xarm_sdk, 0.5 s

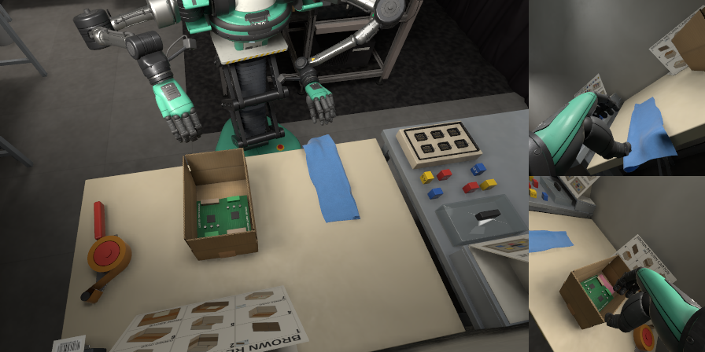R 499 -323 1094, 9 2 -100, 96 26 10, 45, tips 15 17 125, 21 77 125, 4 77 126, -12 77 121, -28 79 110. L 439 117 897, 69 -3 -72, -72 1 -69, 64, tips 15 -7 124, 21 -87 125, 4 -87 125, -12 -87 121, -27 -89 109. Base. Camera 1051 -308 1711, -48 17 -86, 33 94 0
right.set_servo_cartesian([499.2, -323.0, 1094.4, 174.5, 0.4, 104.9])
right.set_gripper_position(396)
right.move_thumb(14.7, 17.0, 124.6)
right.move_index(21.2, 76.6, 125.2)
right.move_middle(3.9, 76.8, 125.7)
right.move_ring(-12.3, 77.1, 121.2)
right.move_little(-27.6, 79.2, 109.6)
left.set_servo_cartesian([438.8, 116.9, 896.6, -136.0, -0.9, -91.6])
left.set_gripper_position(568)
left.move_thumb(15.1, -7.5, 124.4)
left.move_index(21.2, -86.7, 125.3)
left.move_middle(3.8, -86.6, 125.1)
left.move_ring(-12.4, -86.8, 121.4)
left.move_little(-27.0, -88.5, 109.4)
base.move(0.0, 0.0, 0.0)

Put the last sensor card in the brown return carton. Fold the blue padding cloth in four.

right.set_servo_cartesian([499.2, -322.8, 1094.8, 174.5, 0.4, 104.9])
right.set_gripper_position(394)
right.move_thumb(14.8, 16.8, 124.6)
right.move_index(21.1, 76.7, 125.2)
right.move_middle(4.0, 76.0, 125.6)
right.move_ring(-12.3, 77.2, 121.2)
right.move_little(-27.7, 78.6, 109.6)
left.set_servo_cartesian([419.0, 119.6, 865.6, -118.5, 0.6, -99.5])
left.set_gripper_position(595)
left.move_thumb(15.1, -5.4, 124.4)
left.move_index(21.2, -87.0, 125.3)
left.move_middle(3.8, -87.6, 125.1)
left.move_ring(-12.4, -87.6, 121.4)
left.move_little(-28.0, -90.5, 108.4)
base.move(-0.2, 0.3, 0.0)
